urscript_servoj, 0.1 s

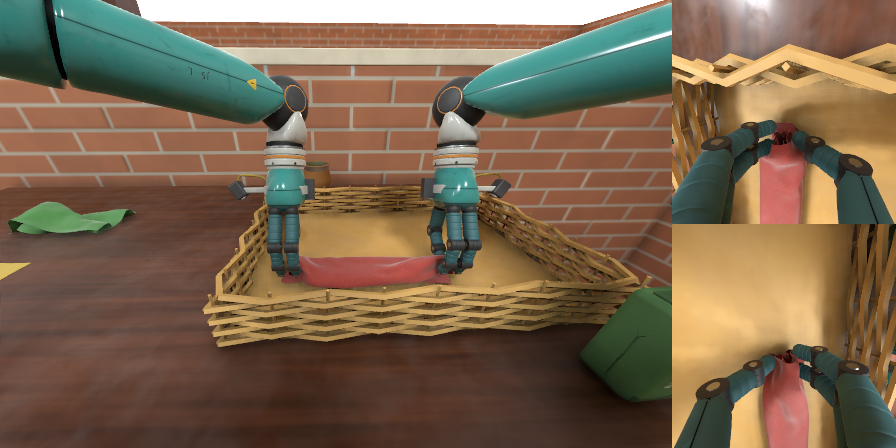R joints 82 41 -80 66 99 -89 -141, 492 -179 32, -31 0 -95, -95 -2 31, 18, tips 0 -18 145, 12 17 147, -12 17 147. L joints 86 29 -82 60 -79 87 49, 486 74 32, -30 -1 -95, 95 2 -30, 17, tips 0 18 145, 12 -16 147, -12 -17 147. Torso joints 479. Base. Head 0 29. Camera 199 0 259, 88 0 -48, 0 -100 0
servoj([1.4270, 0.7151, -1.3877, 1.1520, 1.7224, -1.5516, -2.4544]) # right
rq_move(219) # right
set_thumb([0.000, -0.018, 0.145]) # right
set_index([0.012, 0.017, 0.147]) # right
set_middle([-0.012, 0.017, 0.147]) # right
servoj([1.5046, 0.4977, -1.4325, 1.0550, -1.3773, 1.5162, 0.8498]) # left
rq_move(220) # left
set_thumb([0.000, 0.018, 0.145]) # left
set_index([0.012, -0.016, 0.147]) # left
set_middle([-0.012, -0.017, 0.147]) # left
set_torso([0.479])
set_base([0.000, 0.000, 0.0000])
set_head([0.0006, 0.5002])

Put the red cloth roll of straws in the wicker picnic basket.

servoj([1.4205, 0.7652, -1.3857, 1.2437, 1.6889, -1.5068, -2.4116]) # right
rq_move(183) # right
set_thumb([0.000, -0.031, 0.145]) # right
set_index([0.012, 0.026, 0.147]) # right
set_middle([-0.012, 0.026, 0.147]) # right
servoj([1.5073, 0.5430, -1.4382, 1.1496, -1.4111, 1.4720, 0.9018]) # left
rq_move(183) # left
set_thumb([0.000, 0.031, 0.145]) # left
set_index([0.012, -0.026, 0.147]) # left
set_middle([-0.012, -0.026, 0.147]) # left
set_base([0.000, 0.000, 0.0001])
